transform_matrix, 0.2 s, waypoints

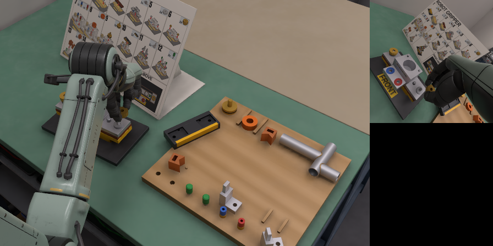R 618 129 125, 0 -1 -100, 98 20 0, 16, tips 19 36 148, 31 68 149, 9 75 149, -13 51 67. Base. Camera 15 -265 819, 64 25 -73, 36 -93 -1
matrix: -0.197 0.980 -0.002 0.618 0.980 0.197 -0.010 0.129 -0.010 -0.004 -1.000 0.125; gripper: 0.016; thumb: 0.019 0.036 0.148; index: 0.031 0.068 0.149; middle: 0.009 0.075 0.149; ring: -0.013 0.051 0.067
base: 0.000 0.000 0.000

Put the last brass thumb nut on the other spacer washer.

matrix: -0.240 0.971 0.003 0.621 0.971 0.240 0.001 0.143 0.000 0.003 -1.000 0.111; gripper: 0.002; thumb: 0.021 0.054 0.143; index: 0.029 0.062 0.147; middle: 0.008 0.066 0.145; ring: -0.013 0.051 0.068
base: 0.000 0.000 0.001
